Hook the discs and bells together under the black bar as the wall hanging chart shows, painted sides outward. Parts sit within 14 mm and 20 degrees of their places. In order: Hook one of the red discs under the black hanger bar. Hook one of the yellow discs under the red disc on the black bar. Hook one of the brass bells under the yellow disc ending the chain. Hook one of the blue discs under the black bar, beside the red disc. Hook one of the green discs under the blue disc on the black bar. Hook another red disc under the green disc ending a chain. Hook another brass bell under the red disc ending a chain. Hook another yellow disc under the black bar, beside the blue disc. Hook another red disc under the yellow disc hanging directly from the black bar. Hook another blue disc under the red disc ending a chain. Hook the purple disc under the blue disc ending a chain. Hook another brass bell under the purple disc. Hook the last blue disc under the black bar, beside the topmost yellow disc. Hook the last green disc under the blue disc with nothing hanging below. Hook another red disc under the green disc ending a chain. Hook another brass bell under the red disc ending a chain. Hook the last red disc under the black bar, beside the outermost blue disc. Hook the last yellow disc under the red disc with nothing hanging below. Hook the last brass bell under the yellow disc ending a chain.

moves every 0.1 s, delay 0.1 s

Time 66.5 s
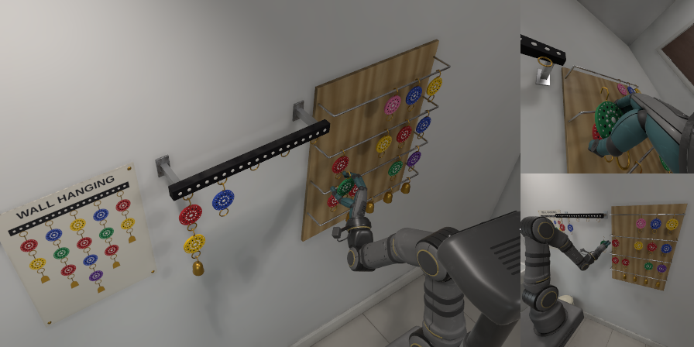C544 R555747498444500583564436543037t513512605i518564605m503560605e595706409

R440503462
R440502461
R440502461
R440502461
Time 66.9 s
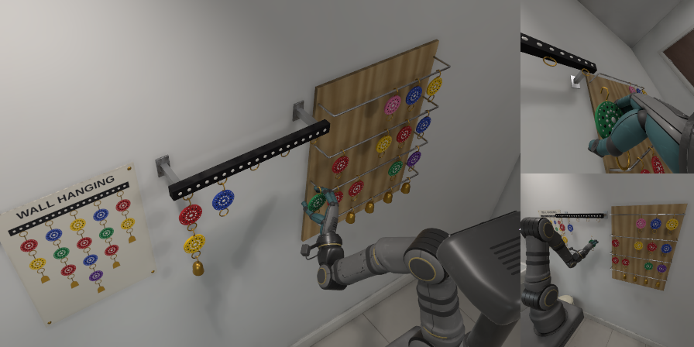C544 R533748483444500583564436543037t513512605i518564605m503560605e587708408

R440502461
R441502461
R441502462
R441502463
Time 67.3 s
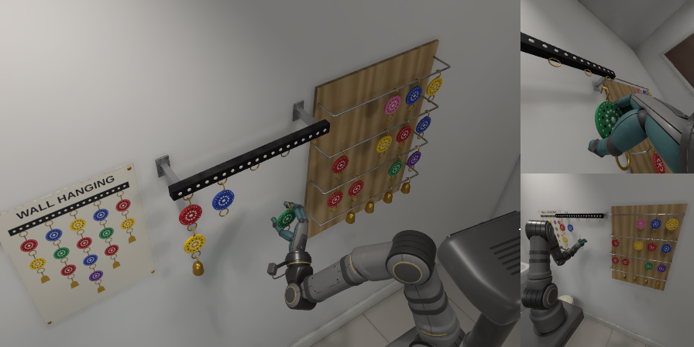C544 R515749471444500583564436543037t513512605i518564605m503560605e580711410

R443502467
R446501472
R453501479
R461500485
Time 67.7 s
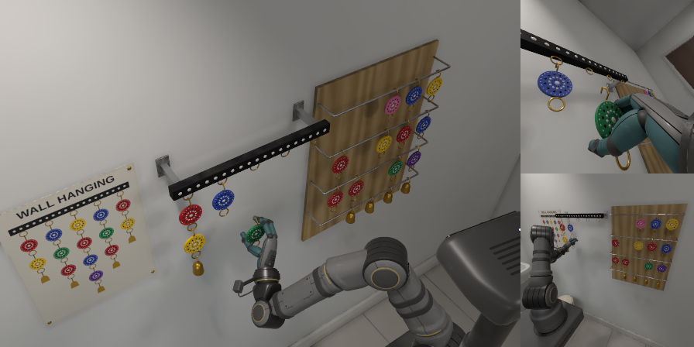C544 R494750459445500583564436543037t513512605i518564605m503560605e565719410

R471500490
R481500494
R490500498
R496499500
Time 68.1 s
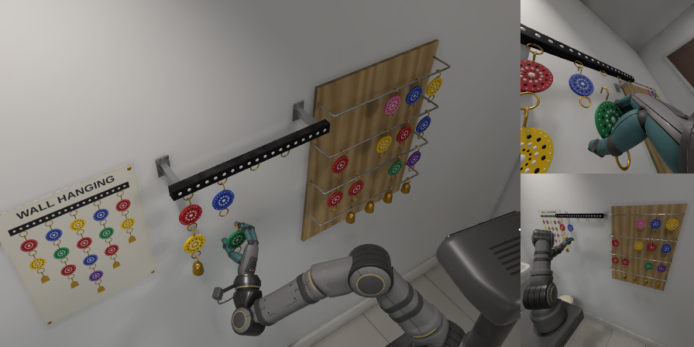C544 R486750456444500583564436543037t513512605i518564605m503560605e561723410

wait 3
R501500501
hold
hold
R502500501
hold
hold
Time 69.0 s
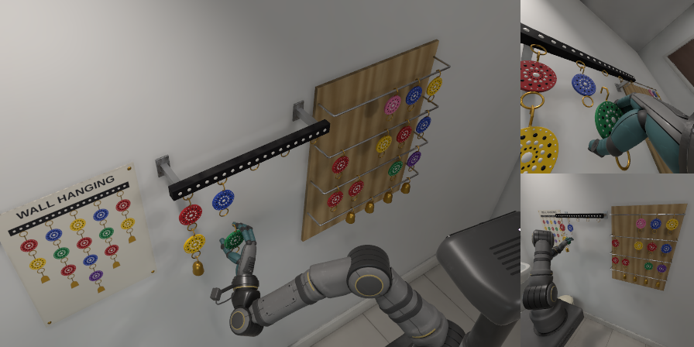C544 R486750456444500583563436543037t513512605i518564605m503560605e560723410

hold
R498499507
R494498512499501500500
R490498519
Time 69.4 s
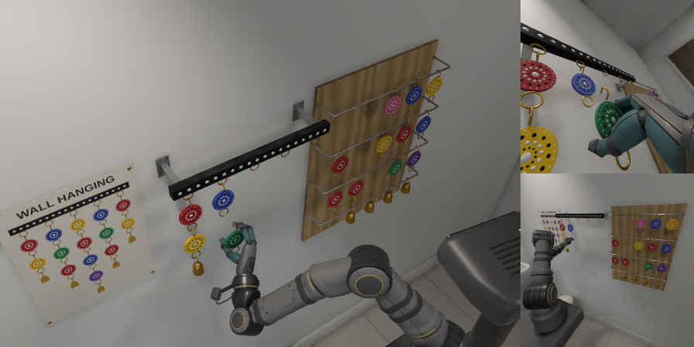C544 R485750458444500583564436543037t513512605i518564605m503560605e560724410

R488498523498501500500
R488498523499501500500
R489499520
R492502514
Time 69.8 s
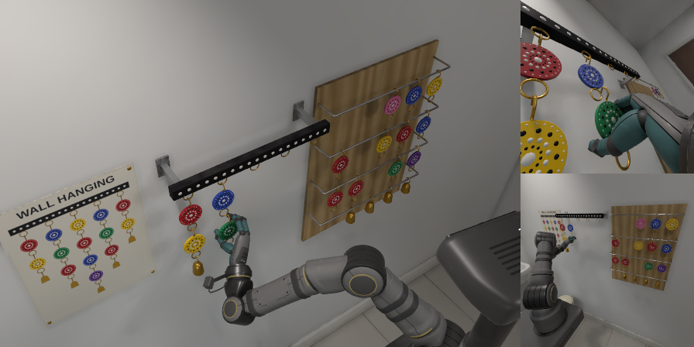C544 R481749465446501584564436543037t513512605i518564605m503560605e558727413

R494505510
R498507506
R500508503
hold
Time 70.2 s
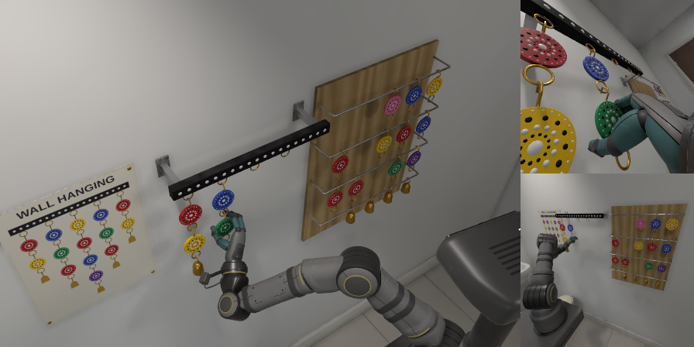C544 R479751467446502584564436543037t513512605i518564605m503560605e556729413

hold
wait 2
R501501501t500502500i500498500
Rt500499500i500499500
R501501501i500501500m500501500
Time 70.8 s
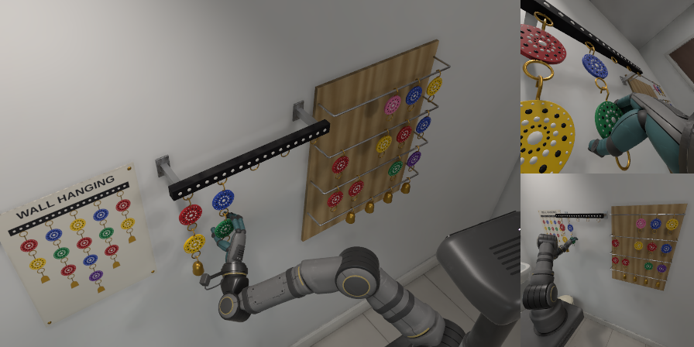C544 R479752467445502584564436543037t513512605i518564605m503560605e556729414

Rt500498500i500502500m500502500
Rt500498500i500503500m500503500
R501500500t500497500i500503500m500504500
R505500495t500491500i500509500m500512500
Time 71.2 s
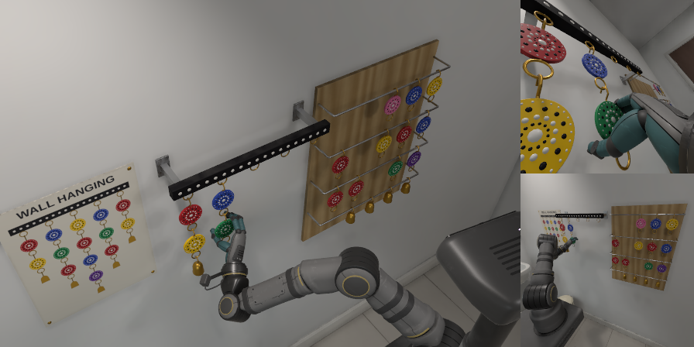C544 R479753467445502584564436543043t513509605i518566605m503563605e556730414

R510499488t500487500i500515500m500517500
R517498478m500516500
R523499472t500494500
R532502476t500499500
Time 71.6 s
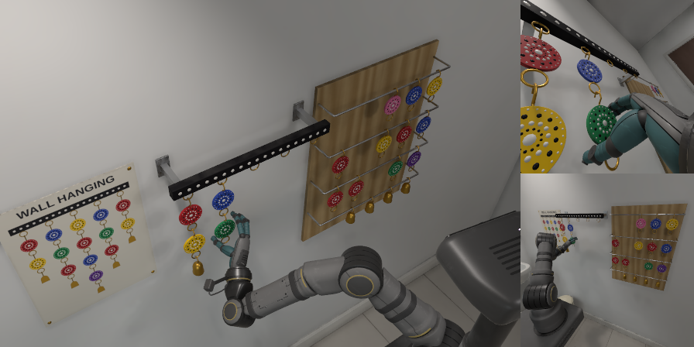C544 R484753461445502584564436543072t513497605i518581605m503581605e558726412

R540507486
R548513505
R552517521
R554520532
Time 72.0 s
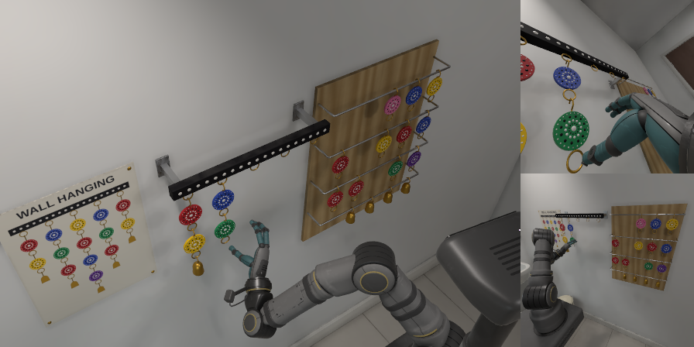C544 R498756460445501583564436543072t513497605i518582605m503582605e564720411

R555521536
R555522537
R555522537
R555522536500500500500
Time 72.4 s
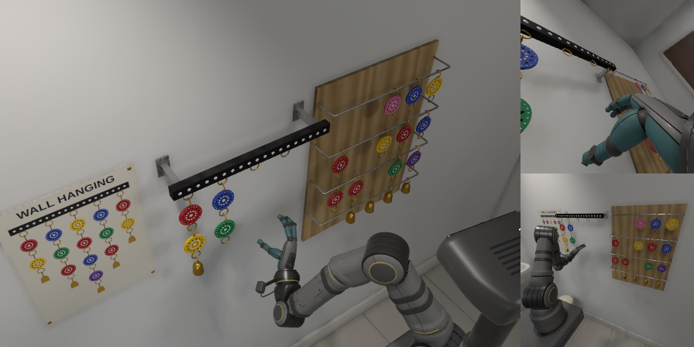C544 R513762470445501583564436543072t513497605i518582605m503582605e569718414

R555522536
R555522536
R555522536
R554522536500500500500
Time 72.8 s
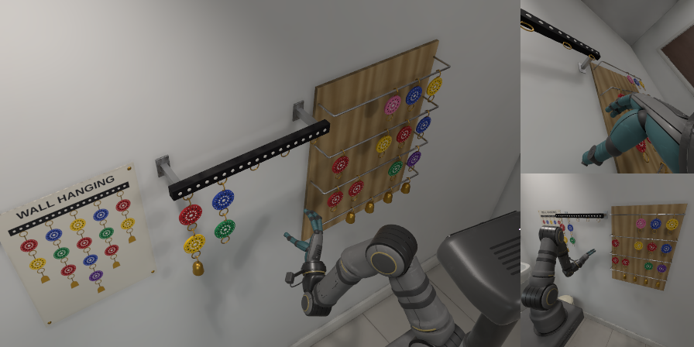C544 R534771484445501583563436543072t513497605i518582605m503582605e573718421

R554522536
R553521537
R551521537500500500500
R545520538
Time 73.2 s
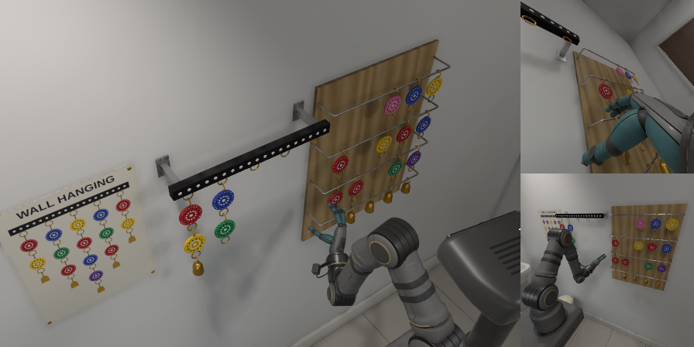C544 R551778496444501583563436543072t513497605i518582605m503582605e576722429

R538518538
R529514536
R522511531500500500500
R515508523
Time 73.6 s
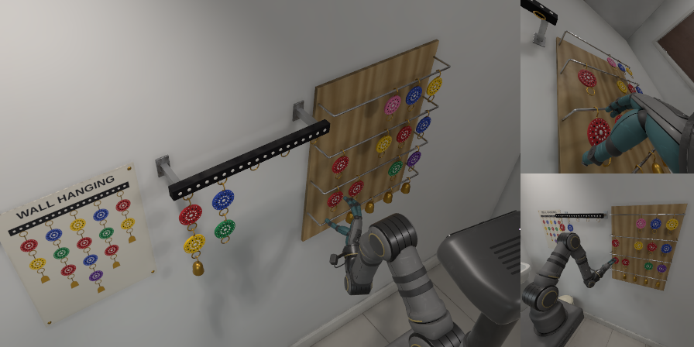C544 R562783508444501583563436543072t513497605i518582605m503582605e578728437

R510505516
R505503509
hold
hold
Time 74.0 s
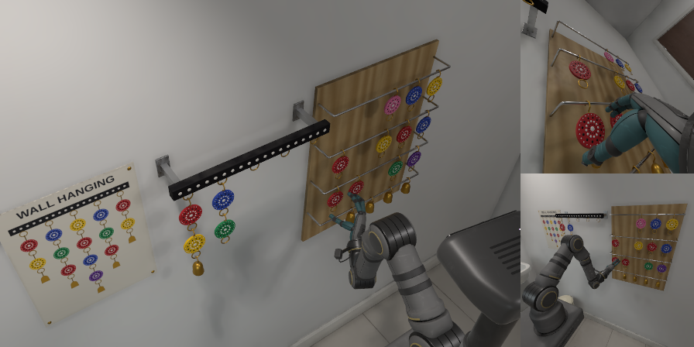C544 R564785513444501583563435543072t513497605i518582605m503582605e579730439

hold
hold
hold
hold
R499499500
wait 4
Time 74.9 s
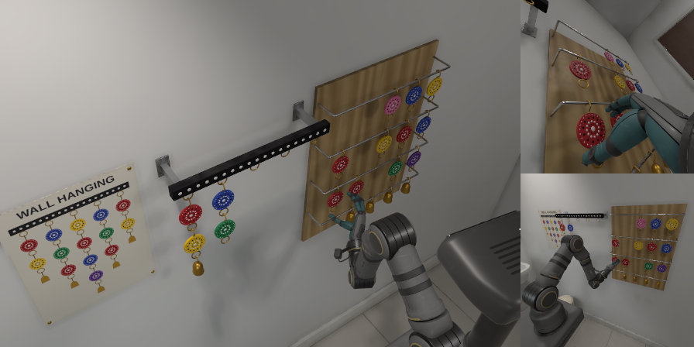C544 R564785512444501583563435543072t513497605i518582605m503582605e579730439

R498500505
R494500510
R490500517
R487500521
R487499522
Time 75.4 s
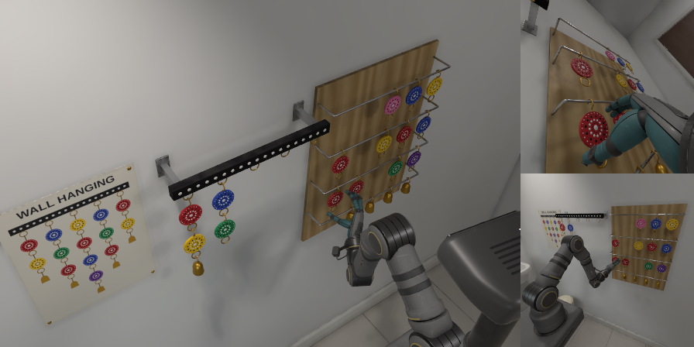C544 R561785516444500583563435543072t513497605i518582605m503582605e578731440

R488499521
R491499517
R493500512
R496500507
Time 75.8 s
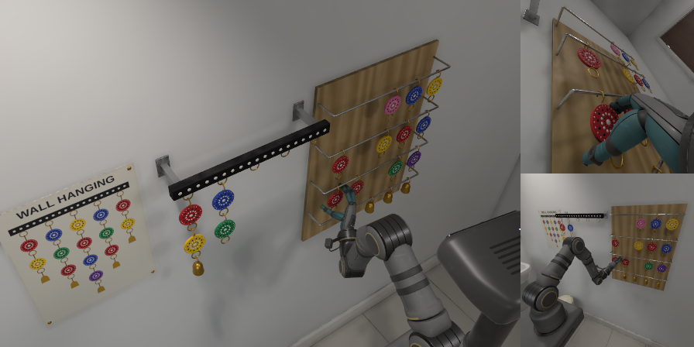C544 R558784522444500583563435543072t513497605i518582605m503582605e577733441

hold
hold
hold
Rt500501500i500497500m500497500
Rt500507500i500491500m500492500
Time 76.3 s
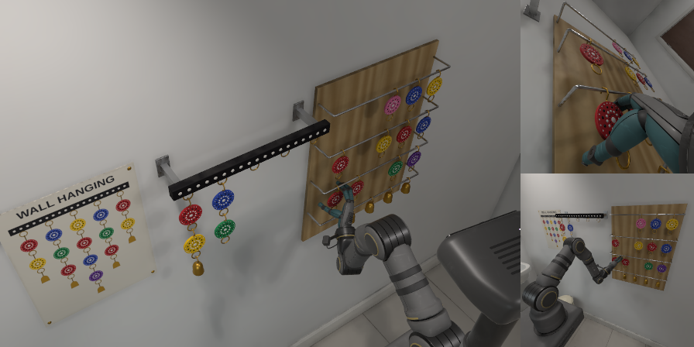C544 R557785524444501583563435543072t513497605i518581605m503581605e577734441

R501499500t500510500i500488500m500488500
Rt500510500i500488500m500488500
Rt500509499i500488500m500488500
Rt500509500i500488500m500488500
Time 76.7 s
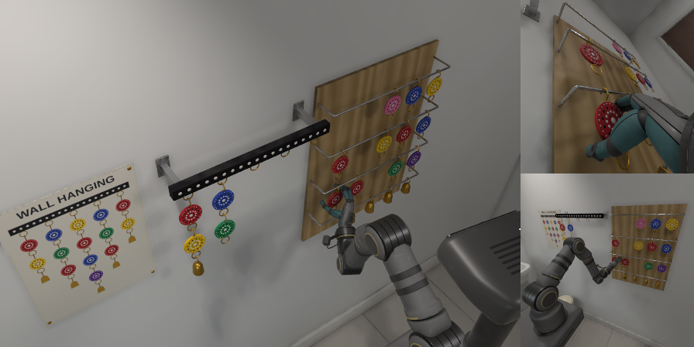C544 R557784524444501583563435543050t513507605i518569605m503569605e577733441

Rt500510500i500488500m500488500
Rt500500499i500499500m500499500
R500499501t500502499i499499499
R500496500
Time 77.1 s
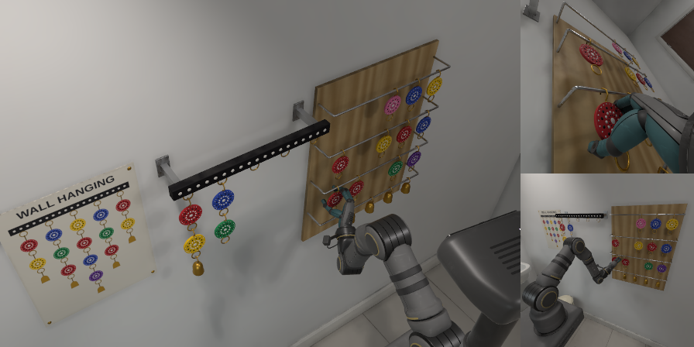C544 R557784524444501583563436543039t513510604i518563605m503561606e577733441

R501492499t500506500i499496499m500500499
R504491494
R508492488
R513495481
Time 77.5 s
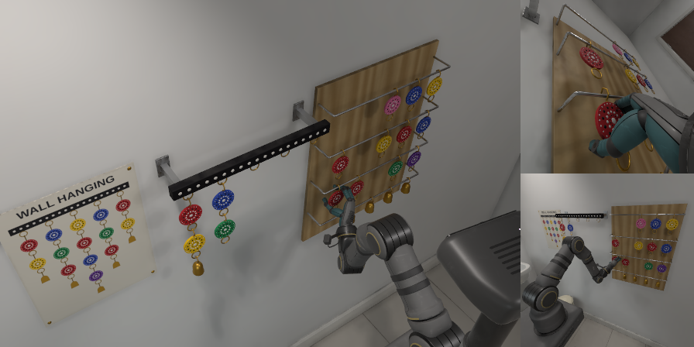C544 R558782522444501583563436543037t513513604i517562605m503561605e578731440

R517497474
R520499465
R516499459
R498498456
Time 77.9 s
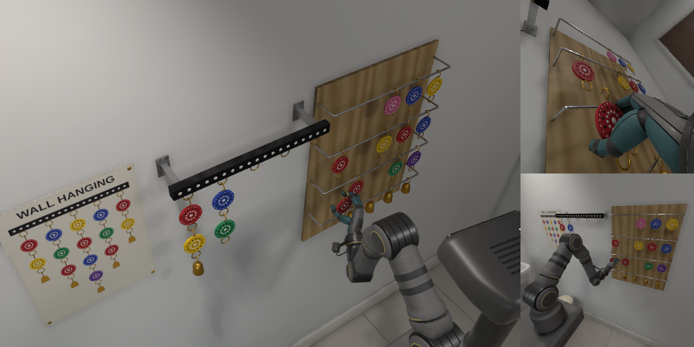C544 R564781512444501583563436543037t513513604i517562605m503561605e580727437

R476497456
R457497459
R448497461
R444497462
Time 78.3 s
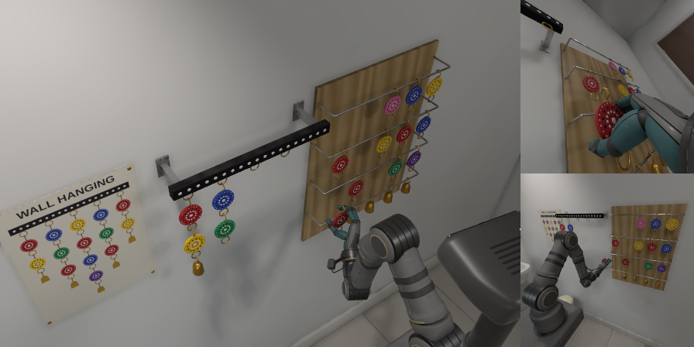C544 R555781499444501583563436543037t513513604i517562605m503561605e578724433

R443497463
R443496463
R443496463e475505481
R443496463e470505474
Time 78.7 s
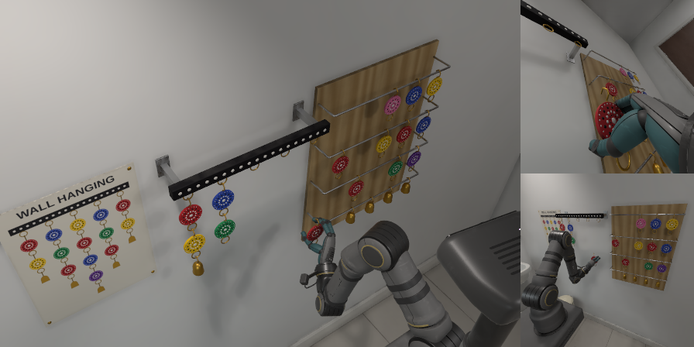C544 R534779484444501583563436543037t513513604i517562605m503561605e569725426

R443496463e467506466
R443497463e467507460
R443497463e470510461
R443496463e473512462
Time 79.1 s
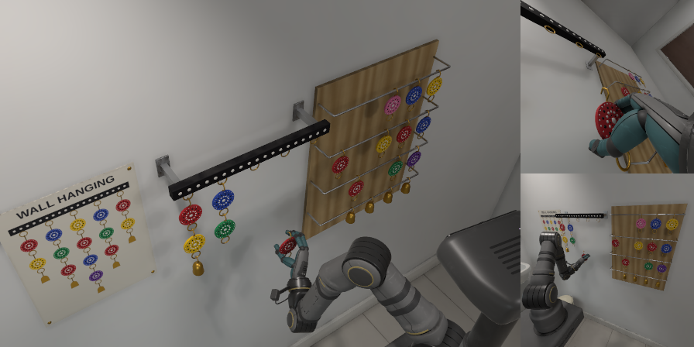C544 R515778472444500583563435543037t513513604i517562605m503561605e558727414

R444496464e477514469
R447495469
R451496474
R457496481
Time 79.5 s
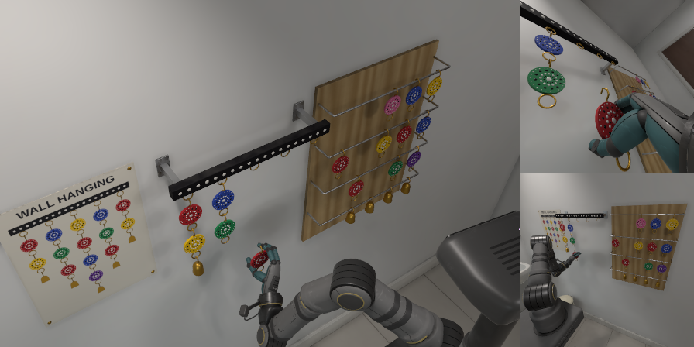C544 R499777461444500583563436543037t513513604i517562605m503561605e553730407

R464497487t499503500i501497500
R474497492
R482498495
hold
